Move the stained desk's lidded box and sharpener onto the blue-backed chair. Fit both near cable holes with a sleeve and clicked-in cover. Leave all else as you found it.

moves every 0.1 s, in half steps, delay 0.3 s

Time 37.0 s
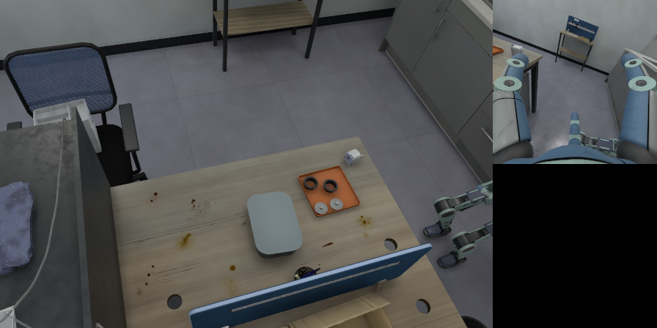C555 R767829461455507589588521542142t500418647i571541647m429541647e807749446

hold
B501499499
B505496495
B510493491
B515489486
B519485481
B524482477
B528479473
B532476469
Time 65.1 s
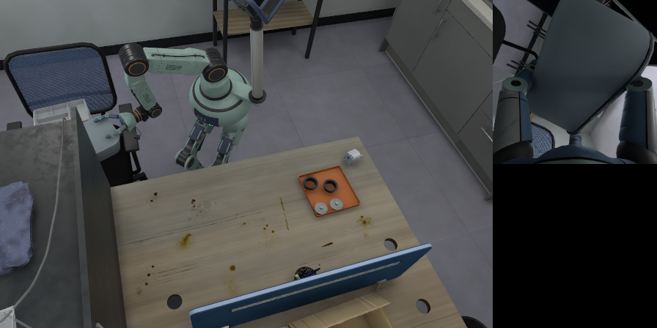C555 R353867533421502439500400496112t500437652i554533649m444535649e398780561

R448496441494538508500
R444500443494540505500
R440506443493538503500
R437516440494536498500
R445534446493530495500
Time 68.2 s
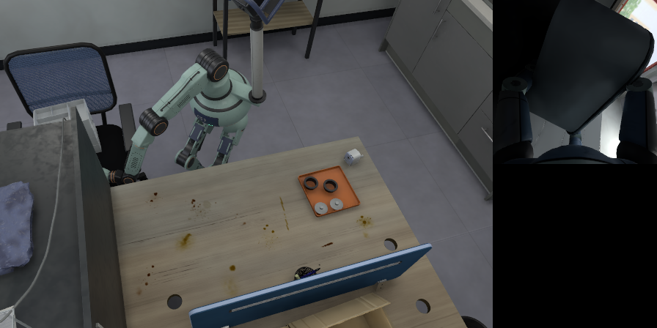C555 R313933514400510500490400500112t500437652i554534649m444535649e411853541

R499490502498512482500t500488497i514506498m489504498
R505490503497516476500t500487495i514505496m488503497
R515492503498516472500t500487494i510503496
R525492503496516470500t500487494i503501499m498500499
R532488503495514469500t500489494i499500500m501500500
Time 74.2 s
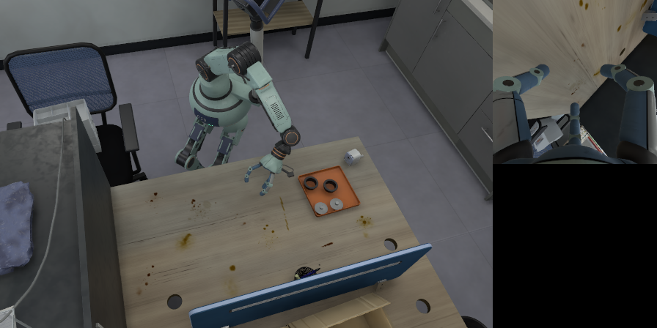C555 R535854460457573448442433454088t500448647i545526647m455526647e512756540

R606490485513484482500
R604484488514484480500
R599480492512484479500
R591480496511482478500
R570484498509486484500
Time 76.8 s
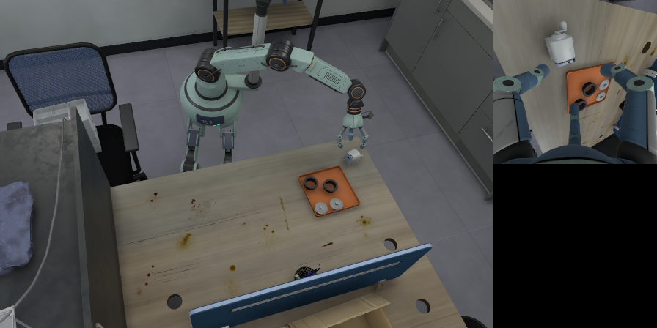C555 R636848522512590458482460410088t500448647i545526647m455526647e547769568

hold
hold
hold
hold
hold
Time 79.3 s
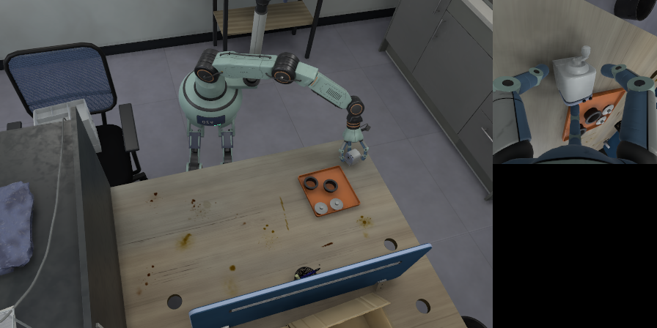C555 R642871519515590459497459409089t500447647i546526647m454527647e555785566

hold
Rt500505500i496497500m504498500
Rt500505500i496497500m504497500
Rt500505500i496497500m504497500
Rt500505500i496498500m504497500
Rt500505500i495498500m505497500
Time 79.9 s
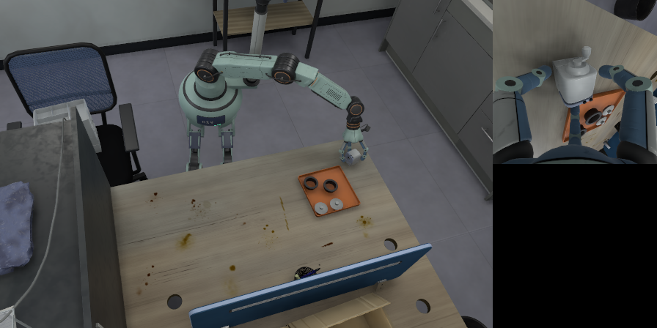C555 R642872519515590459497459409081t500452647i542524647m458525647e555785566

Rt500505500i495498500m505497500
Rt500505500i496497500m505497500
Rt500502500i499499500m505497500
Rt500500499m505497500
Rm505497500
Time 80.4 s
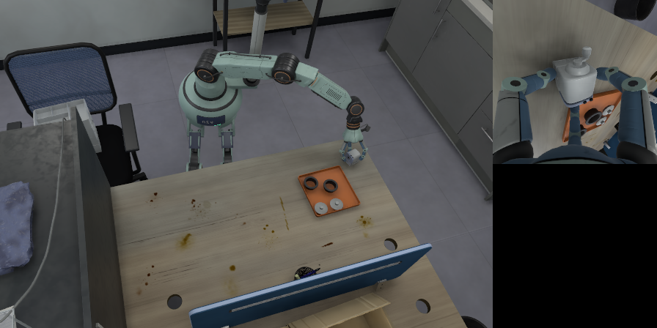C555 R642872519515590459497459409066t500460647i536521647m464521647e555785566

Ri500499500m505497500
Rm505497500
Rt500500501m505497500
Rm505497500
Rm505497500
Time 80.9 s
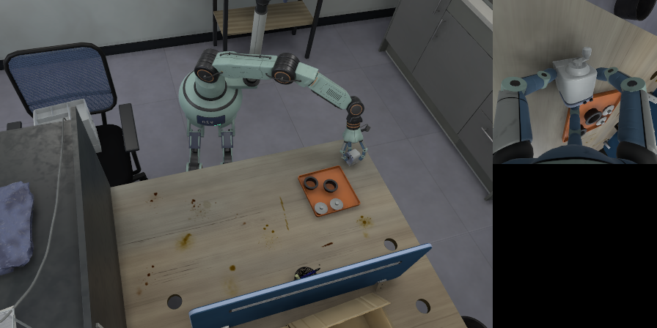C555 R642872519515590459497459409060t500460646i536521647m472516647e555785566

Rm505497500
Rt500506498i493496498m506497497
Rt500511497i486493496m512493494
R500498500t500515496i481490495m516491492
R499488502i483490495
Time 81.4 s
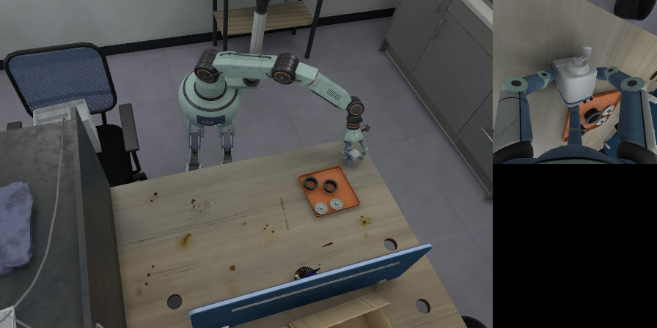C555 R642872519515590459497459409056t500460647i536520647m478513647e555785566

R499476504
R498460506
R498448506i485490496
R497442508
R499444509
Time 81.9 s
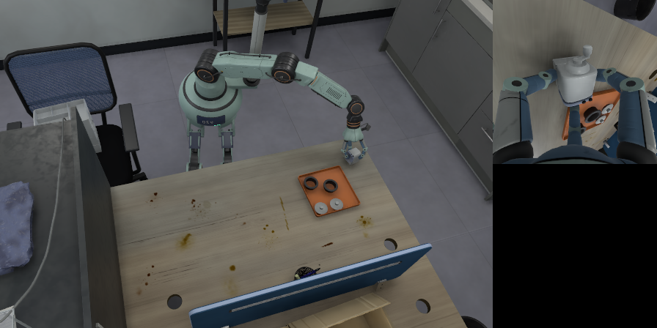C555 R642869519515590459497459409050t500462646i533519646m480511646e554784566

R498456506
R498470503
R499484502
hold
hold
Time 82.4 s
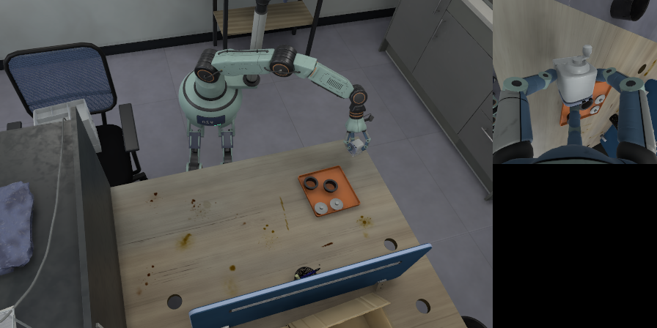C555 R642856521515590459497458409050t500462646i533519646m480511646e551776568

hold
R484500498503504500500
R466498496504510501500
R439496493508518503500
R414496493509526504500
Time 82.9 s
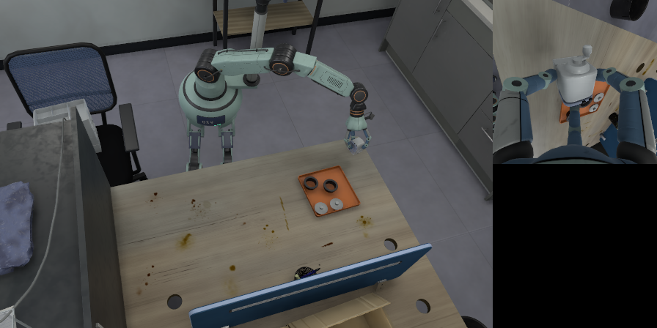C555 R641854521515590459497459409050t500462646i533519646m480511646e551775568

R399496494509530504500
R395496496511530505500
R392494497511532505500
R391494499509532504500
R391496499508530506500
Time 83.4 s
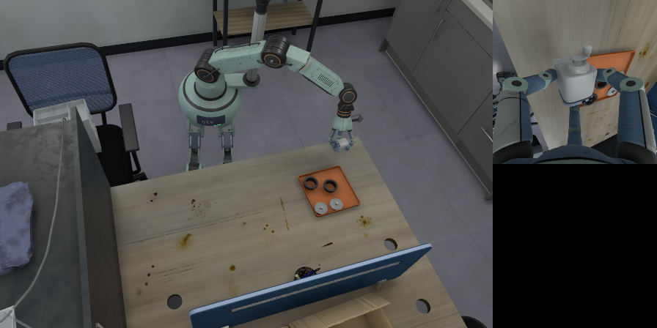C555 R617853520503593464476466409050t500462646i533519646m480511646e539760565

R391496501508530506500
R391494501507530505500
R393494502507530505500
R391496501505530506500i485490495m514493493
R391496501505530506500
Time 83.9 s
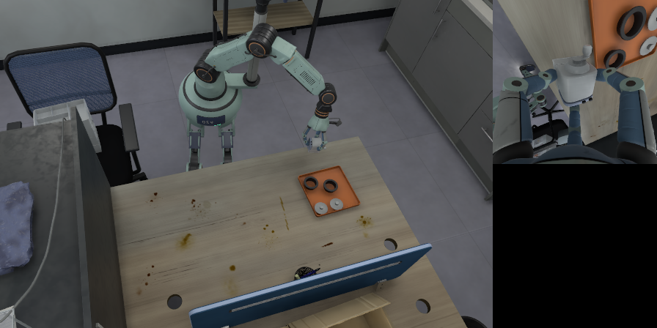C555 R590852520492595471454471416050t500462646i533519646m480511646e526749563

R391496501505530503500
R392498500505530503500
R394500498504530505500
R391500499504532505500
R392502500505532503500
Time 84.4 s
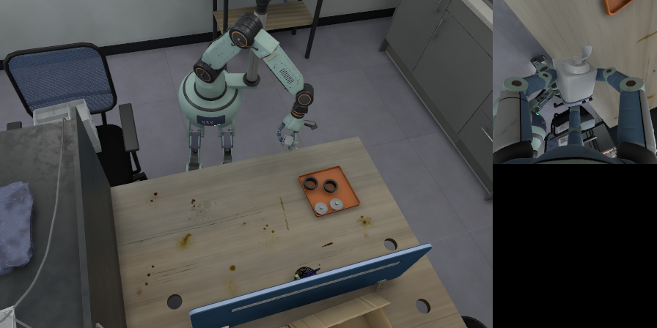C555 R559851521482596479433473431050t500462646i533519646m480511646e510739563

R391504499505532503500
R392506497502532504500
R394506498502532504500
R394508498504530505500t500514496m513493494
R392510497504530505500
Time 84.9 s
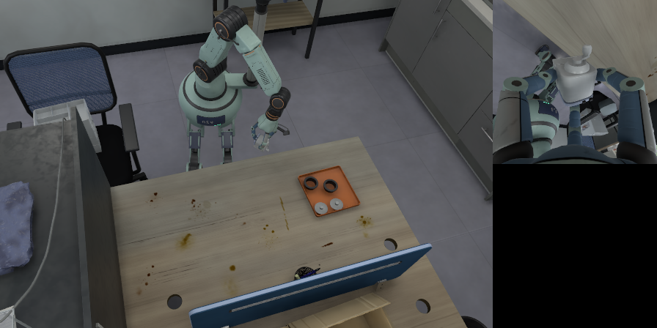C555 R529852521475596490416473452050t500462646i533519646m480511646e495733564

R392512497502532504500
R392512500502532504500
R392512500502532504500
R392512500502532504500
R390514503502532504500
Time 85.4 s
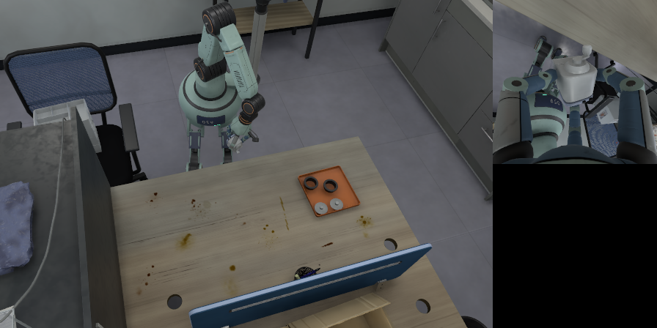C555 R496855521471596502406472481050t500462646i533519646m480511646e483729566

R393516502501532506500
R392516504501532506500
R392516504501532506500
R391516506501530506500
R391516506499530504500
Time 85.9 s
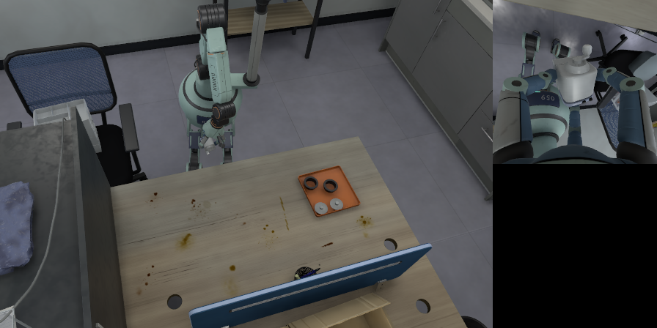C555 R467859523471595513405469510050t500462646i533519646m480511646e476730565

R392516507499530504500
R392516507500530507500
R391516509500528507500
R389516507498528506500
R391516509498528506500
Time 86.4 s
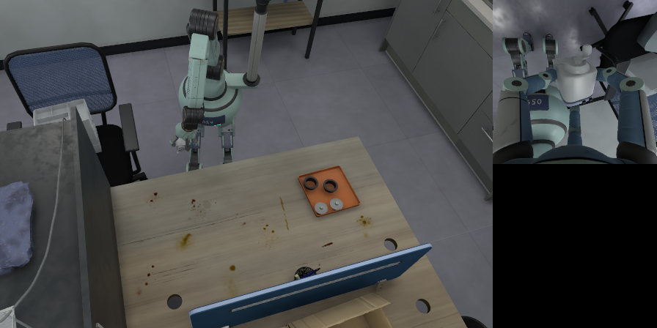C555 R437864526473594522414466537050t500462646i533519646m480511646e468733558

R392518507497526508500
R389518507499526509500i485490495m512492494
R389518507499526509500
R391520509497526508500
R391522509496524509500
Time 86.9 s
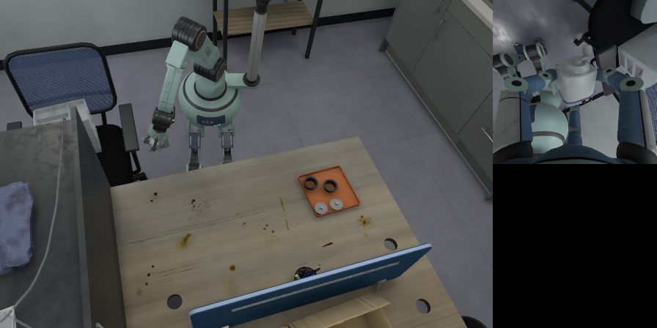C555 R411868528475593527426464557050t500462646i533519646m480511646e458737551

R391522509497524510500
R391524509497524510500
R393524510497522510500
R391526511496522512500
R392528514496524512500
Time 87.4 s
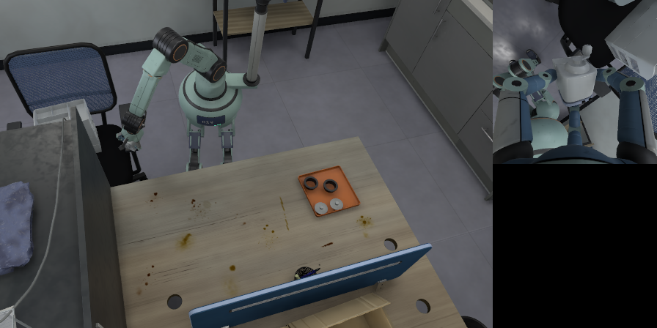C555 R379874532476592531448460575050t500462646i533519646m480511646e437749545

R395530516496522512500
R404538518496520512500
R417548520496518509500
R442568520498512506500i486489495m512493495
R464588519499506504500
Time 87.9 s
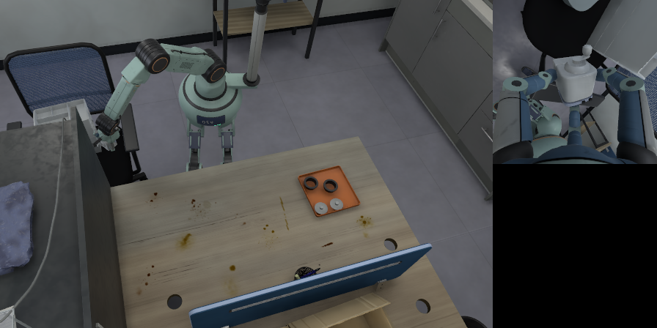C555 R353881536475591534467459585050t500462646i533519646m480511646e422759544

R482600519
R490604517
R494604518
R496598517
R496592517
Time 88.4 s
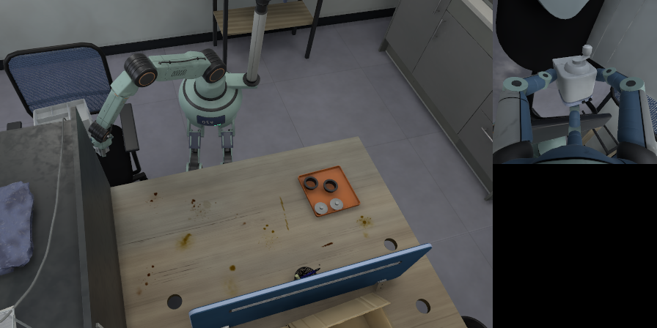C555 R341906543474590535476459588050t500462646i533519646m480511646e406781543

R495578514
R499546509
hold
hold
hold
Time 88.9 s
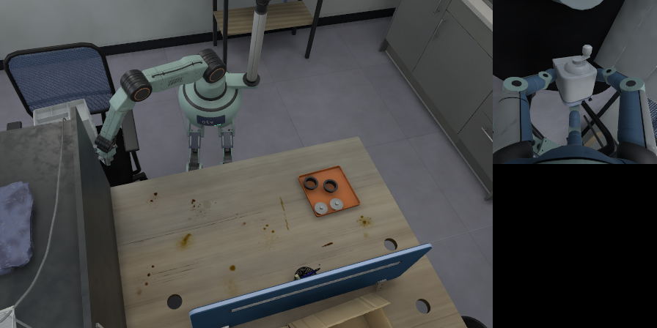C555 R340928547474590535476459588050t500462646i533519646m480511646e400798542

hold
R498526503
R497552508
R499554509
R499540504
R500528500
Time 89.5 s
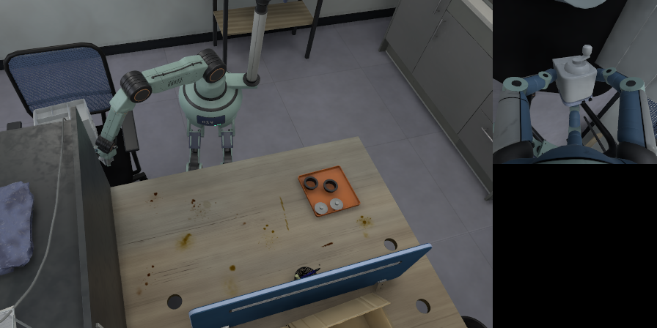C555 R340929547474590535476459588050t500462646i533519646m480511646e400800542

R500522500
R502518501
R500510500
R500504500
hold
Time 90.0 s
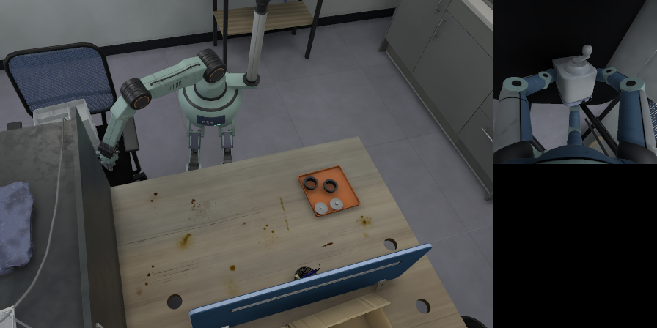C555 R340941548474590535476459588050t500462646i533519646m480511646e398811542

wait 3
R500502500t500507498i493494498m506496497
Rt500501500i499500500m501500500
Rt500498500i502501500m498501500
Rt500496500i503502500m496502500
Rt500489500i508504500m485508500
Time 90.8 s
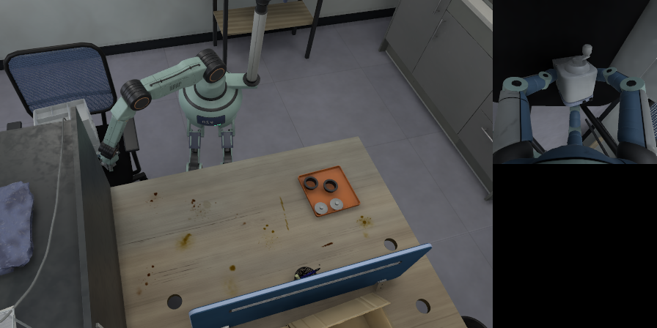C555 R339942548474590535476459588051t500462646i534519646m480512646e398811542

Rt500488500i511506500m479512500
Rt500495500i506504500m484509500
Ri499500500
R500494500
R500486500
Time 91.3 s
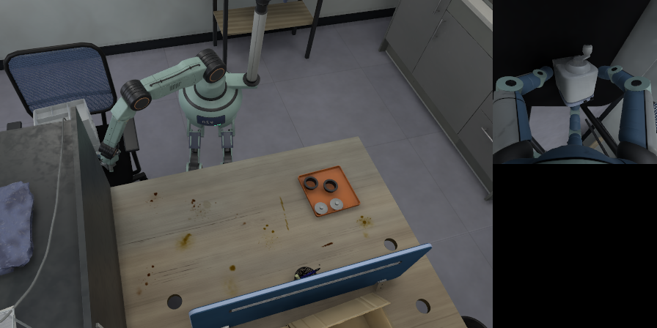C555 R340942548474590535476459588079t500450646i544525646m464521646e398811542

R500470500
R501450496
R501430491
R503414485
R505418486
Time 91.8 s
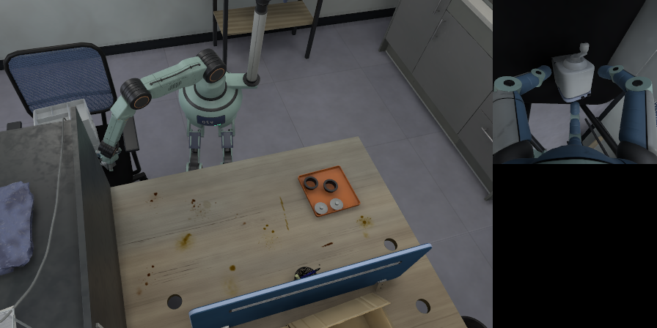C555 R340937548474590535476459588080t500451646i542524646m459524646e399805542

R504434488
R503460492
R501484496
hold
hold
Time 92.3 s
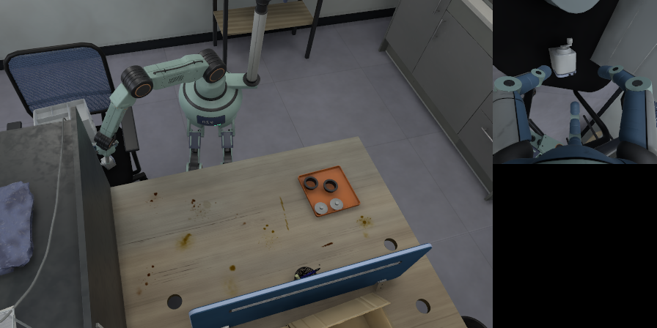C555 R341917545474590534476459588080t500451646i541524646m459524646e403789542

hold
R500496500
R500488500e500486500
R500476500e499474502
R500464497e499462502
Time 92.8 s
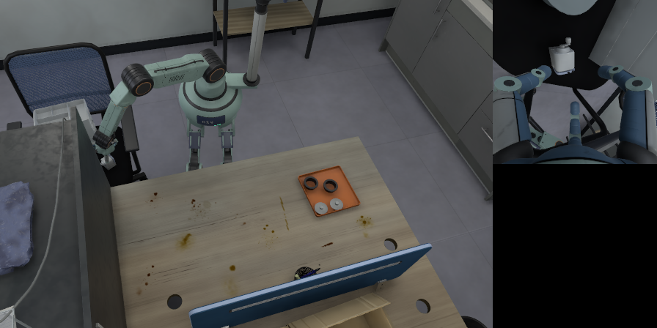C555 R341916544474590535476459588080t500451646i541524646m459524646e403789542

R501454498e500454503
R501444498e503446502
R500450500e502450501
R498458499e497456500
R500458497e497454500
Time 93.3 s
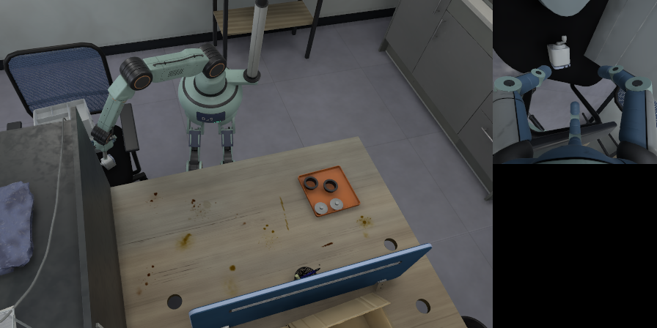C555 R341905544474590535476459588080t500451646i541524646m459524646e404778542

R500456497e497452500
R501454498499500502500e497450500
R501458498e496452499
R501458498e493454500
R500458497e491452499
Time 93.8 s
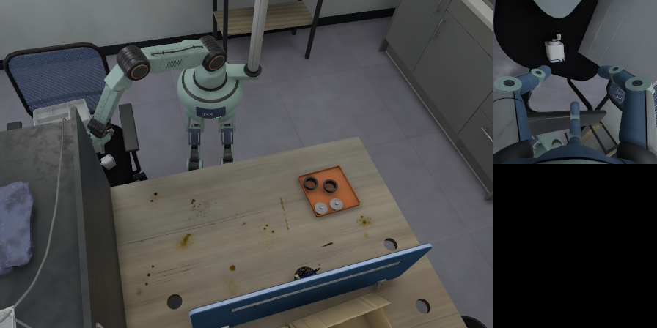C555 R341892543473590534476459588080t500451646i541524646m459524646e403765542

R498456499e490452500
R499460502e489454502
R499472504e486464500
R500486507e486478502
R500496507503500500500
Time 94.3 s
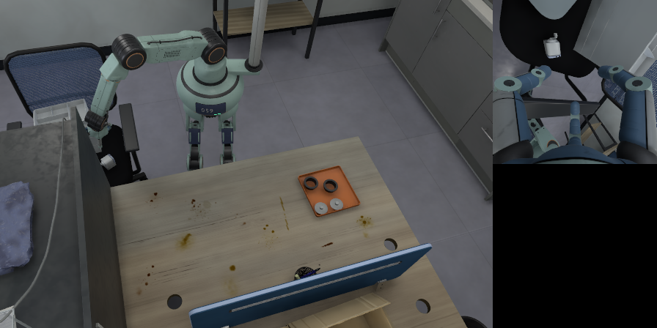C555 R341880543473590534476460588080t500451646i541524646m459524646e401752542

hold
hold
hold
R501498496
R505498493500498500500t500502500i498499500m502499500
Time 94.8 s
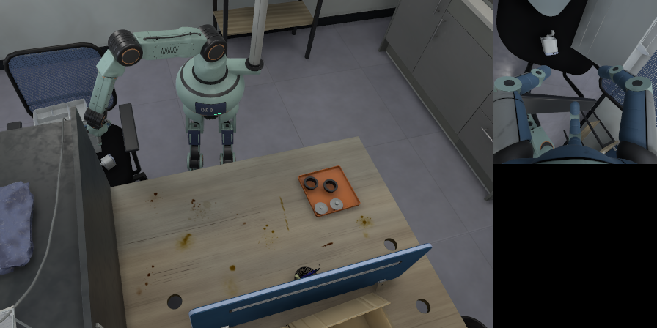C555 R341879545474590535476459588080t500451646i541524646m459524646e399749542

R516496487502496501500t500506500i493496500m507496500
R536492474507494505500t500501500i499500500m500500501
R558486456511490508500i501501500m498501500
R576480441514484512500
R587478436514482515500
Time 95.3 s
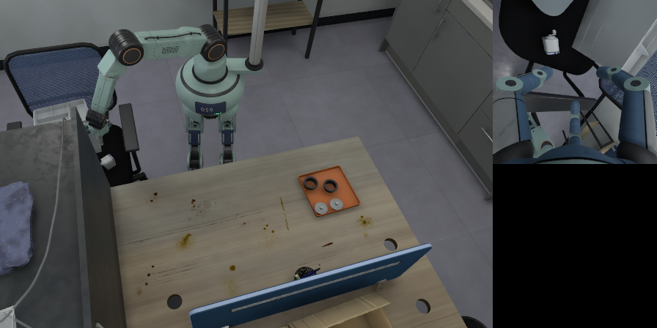C555 R343878543472589536475457587073t500455646i538522646m462522646e400748541

R592476440511480515500
R592476443508478516500
R595478442506476516500
R597478446503474517500
R597480449500472517500
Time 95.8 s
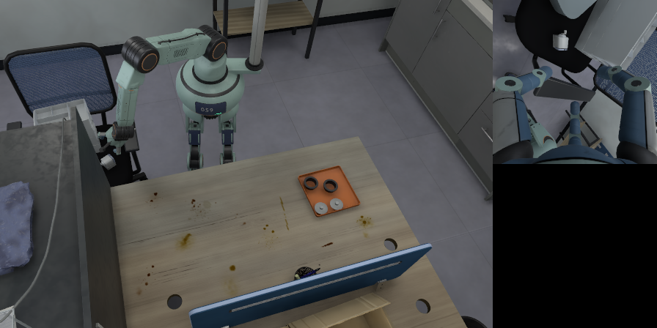C555 R365872527455580539467444576078t500453646i540523646m459524646e416743526

R600480453498470516500
R597480456495470514500
R597480456492468511500
R597480456490466507500
R595482459488466504500
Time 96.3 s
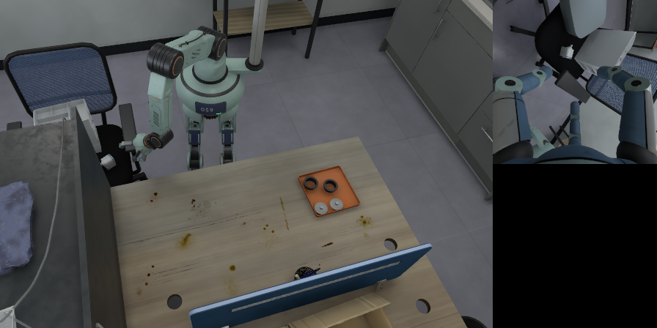C555 R394866511432570522457438565078t500453646i540524646m459524646e445737513

R591484459486466500500
R591486459485466497500
R588484459483466493500
R587486461483468490500
R588488462483470486500
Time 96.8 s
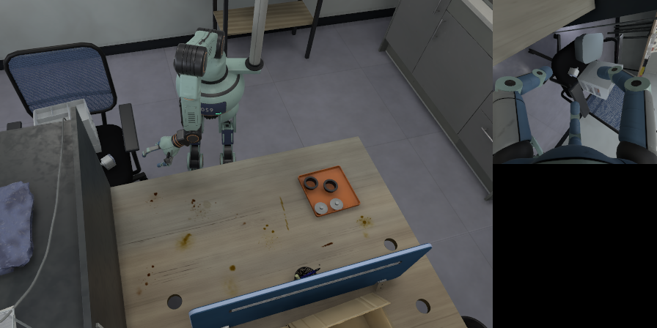C555 R420861498428569490438444555078t500453646i540524646m459524646e467732511

R591490464486470482500
R592488467485470480500
R594490471487470476500
R596490472489472475500
R598490476491474474500
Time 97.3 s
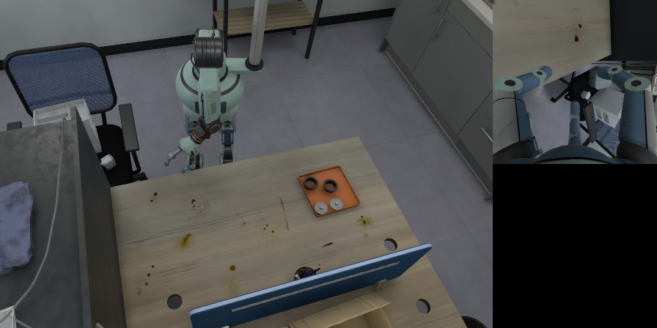C555 R443858488443573462420459543078t500453646i540524646m459524646e478726514

R602490481495474472500
R604488488498474472500
R606488492498474472500
R606490496502476472500
R605490501507476473500
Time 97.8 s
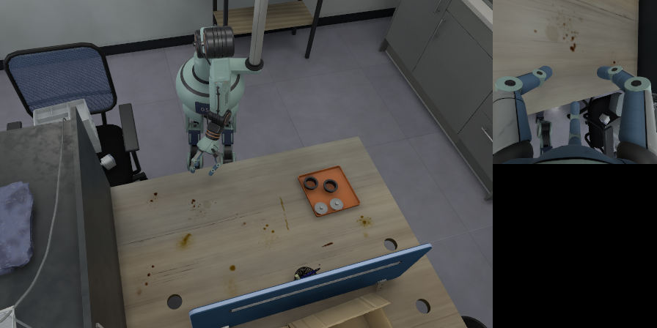C555 R471855482473579445404483523078t500453646i540524646m459524646e486720520

R606490506509476474500
R605492511512478476500
R606494516514480480500
R605494521514482483500
R606494524518482486500
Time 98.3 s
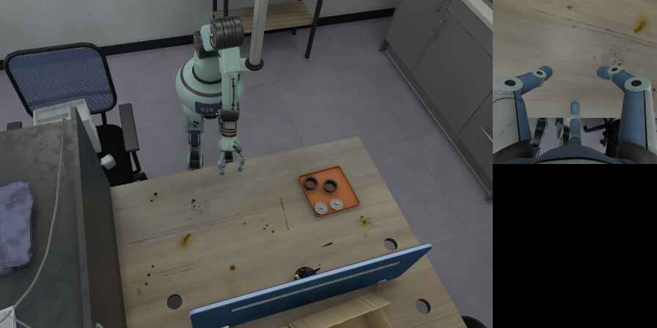C555 R502853482505584446400507501078t500453646i540524646m459524646e493715527

R604496527520484489500
R603498531519486494500
R605500535520488497500
R603502538520490499500
R601502545518492503500
